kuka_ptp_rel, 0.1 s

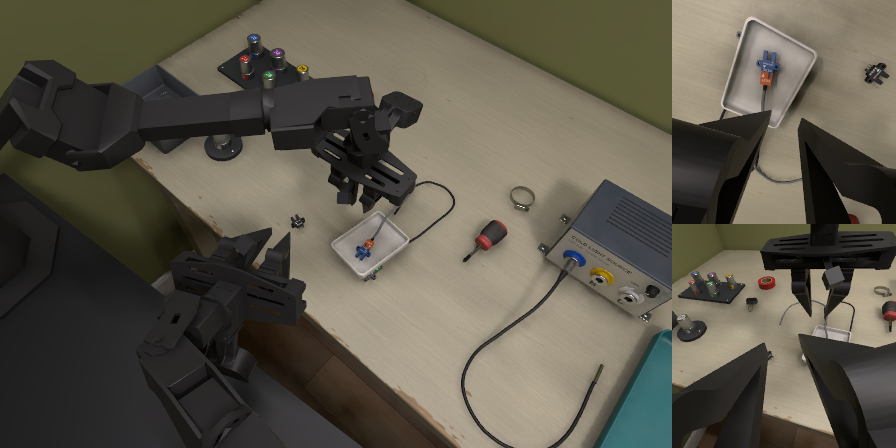R joints 84 34 77 -71 66 -87, 292 61 185, 89 18 -42, 27 -95 16, 24. L joints 49 51 38 -1 87 45, 446 33 106, 5 -4 -100, 7 100 -4, 21. Camera 117 -149 664, 42 29 -86, 57 -82 0

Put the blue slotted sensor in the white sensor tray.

L: PTP_REL {A1 -0.06, A2 -0.17, A3 -0.02, A4 0.02, A5 0.20, A6 -0.10}
L: GRIP(21.9)
